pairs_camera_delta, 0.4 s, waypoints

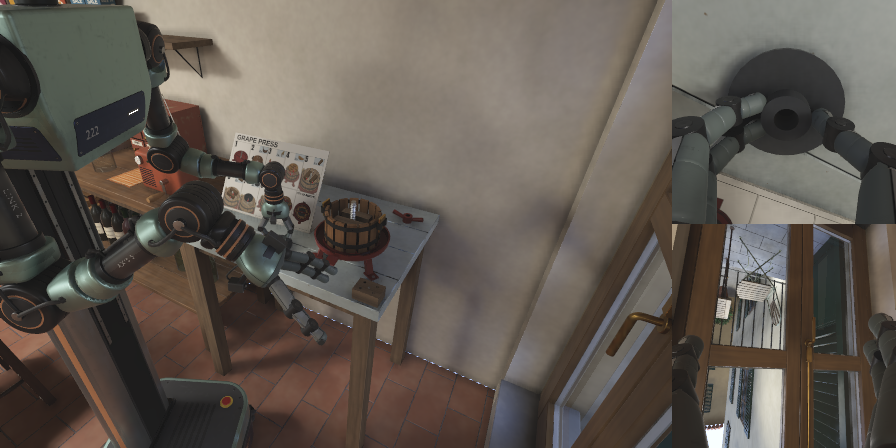R -22 119 571, 77 59 26, 6 -46 88, 126, tips 0 -75 146, 12 74 147, -12 74 147. L -198 49 1237, -2 84 54, -100 -1 0, 34, tips 0 30 146, 12 -22 146, -12 -21 146. Base. Camera 730, 2 -85 -53

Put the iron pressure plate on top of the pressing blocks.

R: position x=+0 y=+0 z=+0 rotation rx=-0.1 ry=+0.0 rz=+0.0 thumb thumb_x=+0 thumb_y=+0 thumb_z=+0 | L: position x=+0 y=-17 z=-10 rotation rx=-0.4 ry=-0.1 rz=+0.2 grip=-19 thumb thumb_x=+0 thumb_y=-25 thumb_z=-8 index index_x=+0 index_y=+18 index_z=-6 middle middle_x=+0 middle_y=+19 middle_z=-7 | base forward=+1 left=+0 turn_left=+0.0
